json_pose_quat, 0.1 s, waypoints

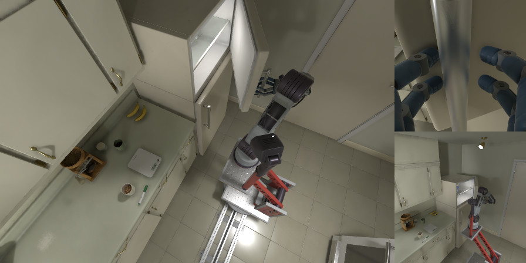R 284 -355 1358, 96 19 -21, 19 -98 1, 43, tips 18 -30 147, 18 29 146, -18 29 146, -18 -29 146. Base. Camera 215 502 2251, 26 -39 -88, -88 -48 -4
{"arm": {"position": [0.284, -0.355, 1.358], "rotation": [0.059, -0.774, -0.077, -0.626], "gripper": 0.043, "thumb": [0.018, -0.030, 0.147], "index": [0.018, 0.029, 0.146], "middle": [-0.018, 0.029, 0.146], "ring": [-0.018, -0.029, 0.146]}, "base": [0.000, 0.000, 0.000]}

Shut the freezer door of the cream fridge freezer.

{"arm": {"position": [0.372, -0.299, 1.358], "rotation": [0.057, -0.775, -0.073, -0.625], "thumb": [0.018, -0.030, 0.146], "index": [0.018, 0.029, 0.147], "ring": [-0.018, -0.029, 0.147]}}
